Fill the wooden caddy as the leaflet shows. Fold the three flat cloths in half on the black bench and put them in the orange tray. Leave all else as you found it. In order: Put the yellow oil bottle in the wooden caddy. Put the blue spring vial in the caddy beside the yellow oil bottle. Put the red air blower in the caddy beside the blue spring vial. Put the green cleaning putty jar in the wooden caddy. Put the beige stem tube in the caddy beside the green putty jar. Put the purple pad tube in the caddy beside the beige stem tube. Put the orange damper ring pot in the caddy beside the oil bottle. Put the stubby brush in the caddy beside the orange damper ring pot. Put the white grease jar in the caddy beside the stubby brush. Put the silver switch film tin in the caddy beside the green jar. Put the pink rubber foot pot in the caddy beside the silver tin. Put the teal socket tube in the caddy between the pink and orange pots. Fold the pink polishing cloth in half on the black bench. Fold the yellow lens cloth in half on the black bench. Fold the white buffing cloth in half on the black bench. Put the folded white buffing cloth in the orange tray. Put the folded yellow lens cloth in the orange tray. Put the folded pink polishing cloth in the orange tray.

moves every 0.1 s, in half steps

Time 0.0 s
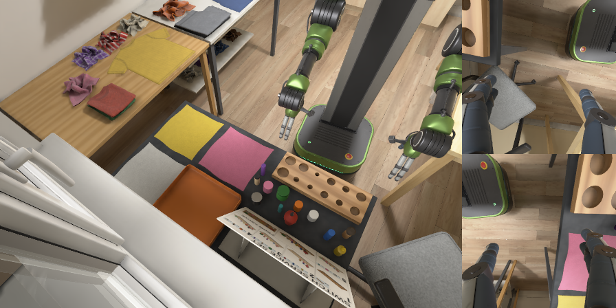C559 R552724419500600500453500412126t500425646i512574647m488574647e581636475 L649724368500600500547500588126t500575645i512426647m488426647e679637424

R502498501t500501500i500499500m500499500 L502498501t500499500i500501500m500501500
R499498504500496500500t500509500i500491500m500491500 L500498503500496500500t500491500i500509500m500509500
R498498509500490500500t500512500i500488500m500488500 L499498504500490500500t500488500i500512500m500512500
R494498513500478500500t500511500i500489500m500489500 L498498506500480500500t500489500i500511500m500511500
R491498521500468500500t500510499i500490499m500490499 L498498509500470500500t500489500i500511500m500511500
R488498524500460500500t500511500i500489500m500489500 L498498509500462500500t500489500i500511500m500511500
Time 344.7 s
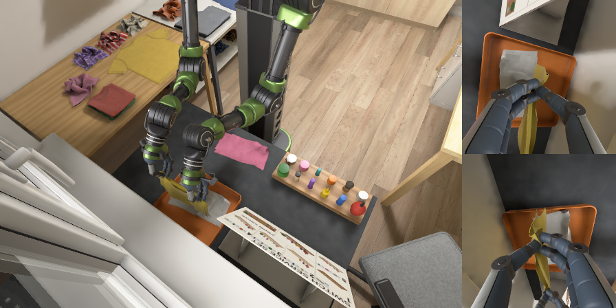C559 R424708354499597476559520578000t500495646i512509647m488507647e449680465 L460709329503596473456477413000t500503646i512492648m488493646e524684420

R497510433 L496510435497500497500
R494510441 L494512441
R492508452 L492510452497500497500
R493506464 L495508465
L496502479
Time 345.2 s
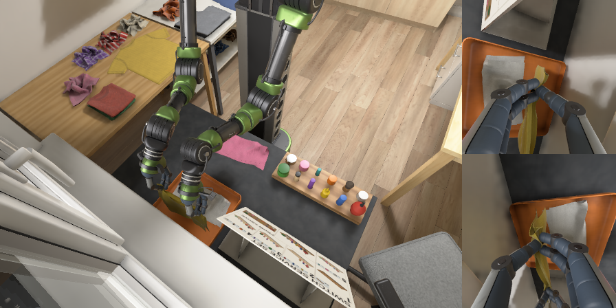C559 R423711343499597475559520578000t500495646i512509647m488507647e448674455 L459712318505596472455477414000t500503646i512492648m488493646e520680413

hold
hold
hold
hold
hold
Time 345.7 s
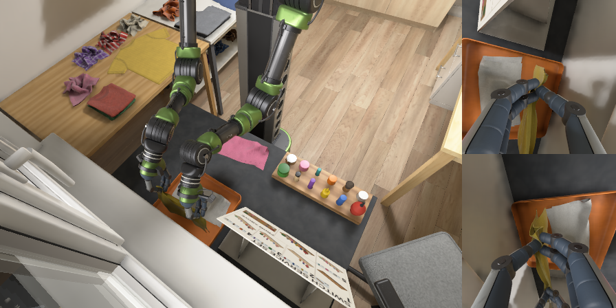C559 R423711342499597475559521578000t500495646i512509647m488507647e448674454 L459712317505596472456477414000t500503646i512492648m488493646e520680412

hold
hold
hold
R502504504 L501504506
R505512504 L502510507
R508524506 L505522509
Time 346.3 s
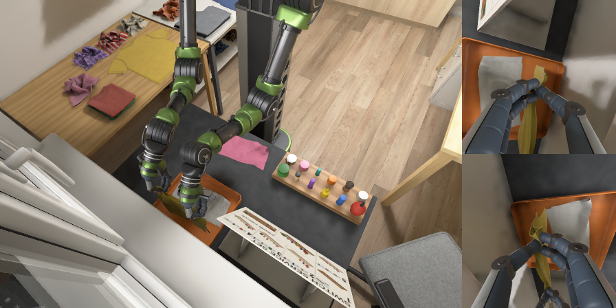C559 R423712342499597475559521578000t500495646i512509647m488507647e448674454 L459713317505596471456476414000t500503646i512492648m488493646e520680412

R510532510 L508530512
R511536512 L510536513
R511538514 L512538517
R512538517 L512538517
R512540520 L512536520
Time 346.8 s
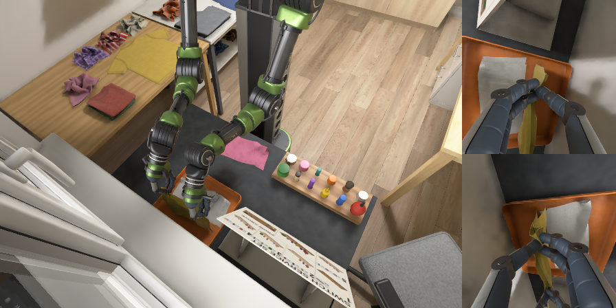C559 R425719344499597475559521578000t500495646i512509647m488507647e449675457 L460720320505596471456476414000t500503646i512492648m488493646e522682415

R514538521 L515536523
R515536523501498498500 L515534525
R517534524 L517532527501500498500
R517532527 L517532527
R517532527501500498500 L517532527
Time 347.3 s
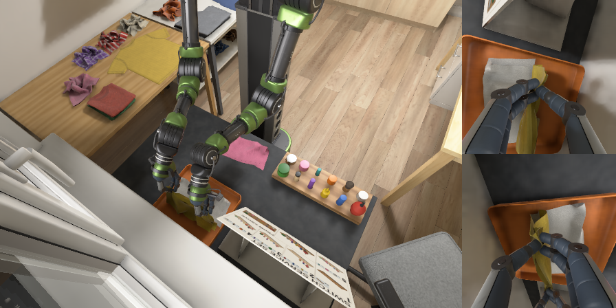C559 R428726348500597475558520579000t500495646i512509647m488507647e450678461 L463727324505596472455477413000t500503646i512492648m488493646e525684419

R519532528 L517530527
R519532528 L519530528503500500500
R519530528501500498500 L519528528
R520530529504500498500 L519528528504498498500
R520528529 L520528529505498497500
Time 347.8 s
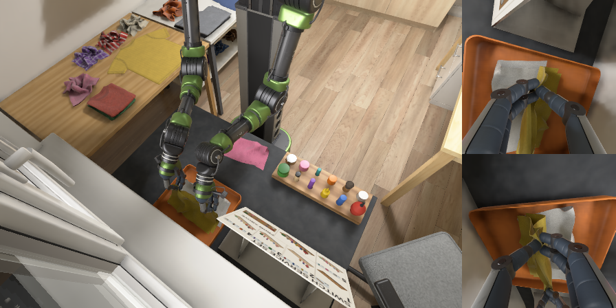C559 R432732353501597477558518579000t500495646i512509647m488507647e452680466 L467732329506596474456479413000t500503646i512492648m488493646e529686423

R520528529505498497500 L520526529
R519528531 L520528529505500497500
R520526532505498497500 L522526530504500495500
R520524532505500497500 L522524530505498497500
R522524533505500497500 L522522533505498497500
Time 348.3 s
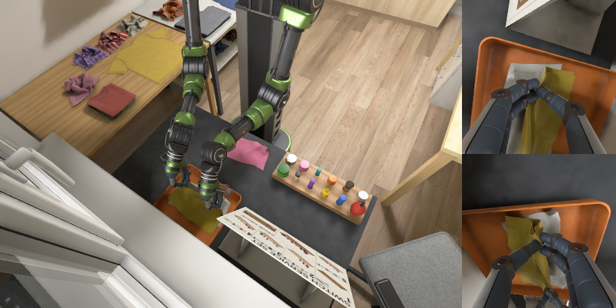C559 R435737358503598480558515580000t500495646i512509647m488507647e453682470 L471738334508597477456483412000t500503646i512492648m488493646e532687427

R522522533505500497500 L522520533505498497500
R524520535505498497500 L522518533505498497500
R524516535507498495500 L522516533504498495500
R524514535 L522514533504500495500
R522510530504500495500 L520510529503500497500m500510496
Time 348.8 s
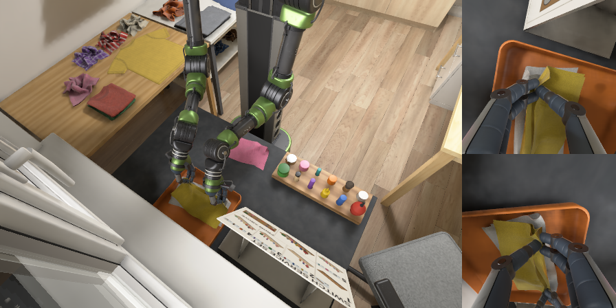C559 R440741364505598484558510581000t500495646i512509647m488507647e454684474 L475741340511597480456486411000t500503646i512492648m488493646e535688430

R517508527503500497500 L517508524504500498500
R512506520 L512504520
R507504513 L507502513
hold
L502500504
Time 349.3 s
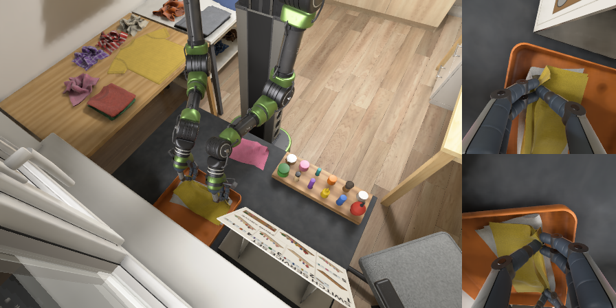C559 R442742367507599484558509581000t500495646i512509647m488507647e455685477 L477742343511598481456488411000t500503646i512492648m488493647e537689433

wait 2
Rt500512494i500490495m500490495 Lt500489494i500511495m500508496
Rt500500497i500499497m500499497 Lt500501497i500502497m500499498
Rt500487499i500509499m500510499 Lt500513500i500491499m500489500
Rt500483500i500512500m500513500 Lt500516500i500487499m500487500
Rt500483501i500512501m500514501 Lt500518501i500486500m500486501
Rt500491501i500507501m500508501 Lt500510500i500492500m500493500
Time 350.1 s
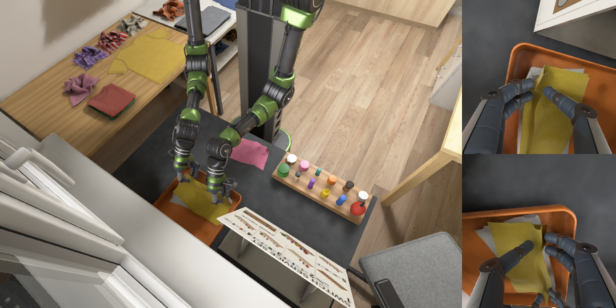C559 R442742368507599485558509581021t500481645i512519647m488518647e455685477 L477742343512598481456488411019t500518645i512482646m488482646e537689433

Rt500497500i500502500m500503500 Lt500504500i500497500m500497500
hold
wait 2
R502494501 L500494503
R503488503502500501500 L502488504
R505476507504500501500 L505478507501500498500
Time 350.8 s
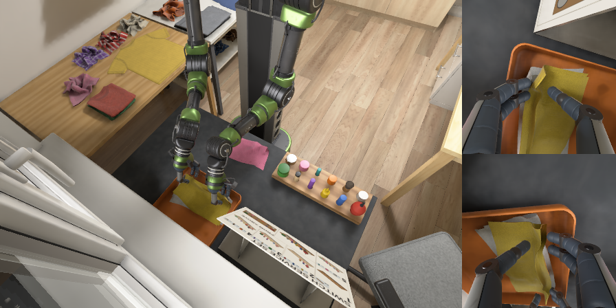C559 R442742368506599485558509581026t500478645i512521647m488521647e455685477 L477741343511598481456488411026t500522645i512479646m488479646e537689433

R507466508 L507466508503498500500
R507456511506500502500 L507458511504498501500
R504452511506498502500 L504452511506498502500
R501450511506498502500 L501450511507500503500
R498450512506500502500 L500450510507500503500
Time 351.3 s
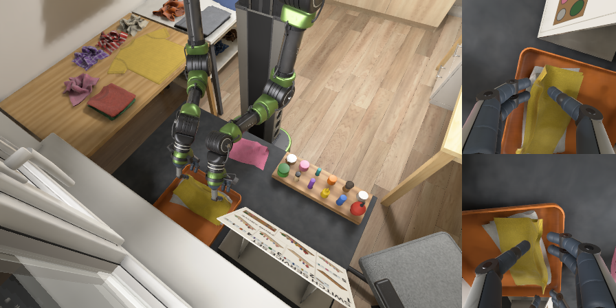C559 R443734369505599488557506582026t500478645i512521647m488521647e455685477 L477734345511598485457491410026t500522645i512479646m488479646e537689433

R496450512506500502500 L497450510507500503500
R496450512506500502500 L497450510507500503500
R496450512506500502500 L497452510507500503500
R497454510506500502500 L497454510506500505500
R498460509 L497462510
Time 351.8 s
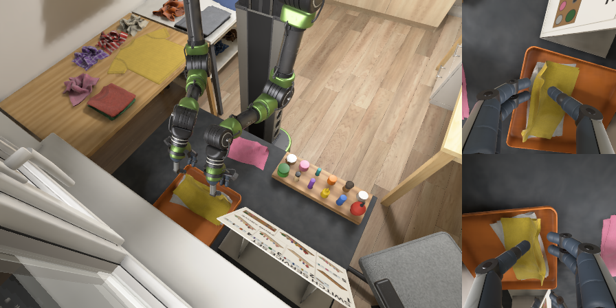C559 R442725371504600492557504582026t500478645i512521647m488521647e455685476 L477725347508599489457493410026t500522645i512479646m488479646e537689432

R498468506504500501500 L497468507505500504500
R498478506 L498478506
hold
hold
hold
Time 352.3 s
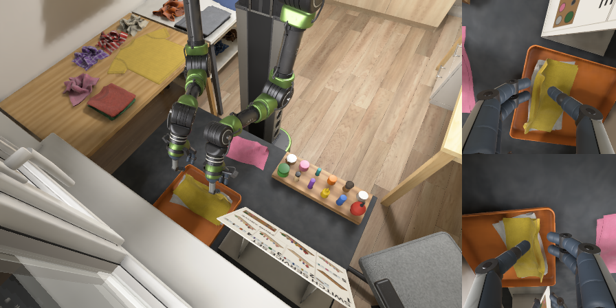C559 R441722372504600494557503582026t500478645i512521647m488521647e455684474 L476722347507599491457495410026t500522645i512479646m488479646e536688431

hold
R510500513t500496500i500504500m500504500 L510498513t500504500i500496500m500496500
R521500525500498500500 L520500526502498501500
R534502543502496501500 L536502547
R547502559502494501500 L549502563503498503500
R555504568503494503500 L558504575504498501500
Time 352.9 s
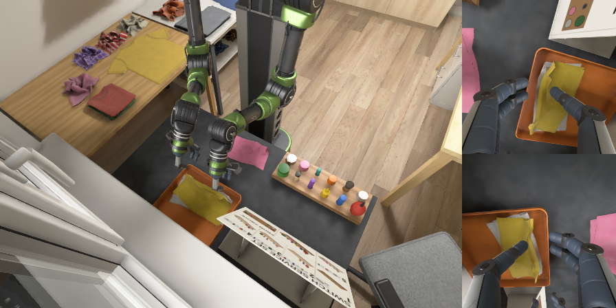C559 R445722376503600494556503583034t500474645i512525647m488525647e456686479 L480722352506599492458495409034t500526645i512475646m488476646e540689436

R559504573504494501500 L561504578506498502500
R560504575504494501500 L562504579506496502500
R560506575504494501500 L562504579
R562506573504494501500 L562504579504496501500
R562506573504494501500 L561504580506498502500
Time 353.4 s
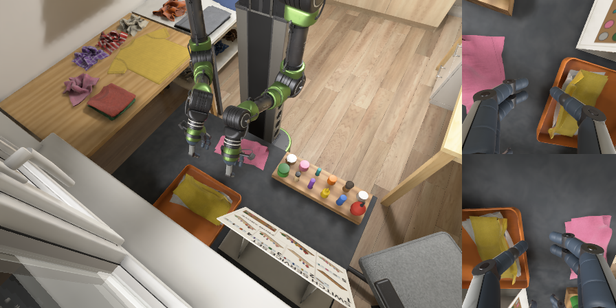C559 R457723390502600496553502585034t500474645i512525647m488525647e458689491 L492723367505600495460497408034t500526645i512475646m488475646e552690449

R560506575 L562504579506498502500
R560508575503494503500 L562508579505498504500
R558512575 L561512578
R557516572500494503500 L561518578502498504500
R557522572500494503500 L561522578
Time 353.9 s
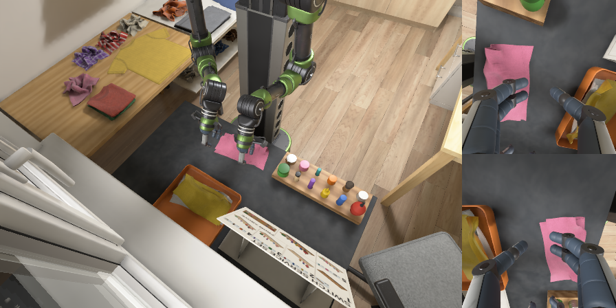C559 R468725404501600498550501587034t500474645i512525647m488525647e458690502 L503725382503600497461498408034t500526645i512475646m488475646e564687463

R557528572497494503500 L561528578499500504500
R556530571497494503500 L559530576498500506500
R554532570497494503500 L560532575498500506500
R550530566497494503500 L556530571498500506500
R546528561497496503500 L549528563
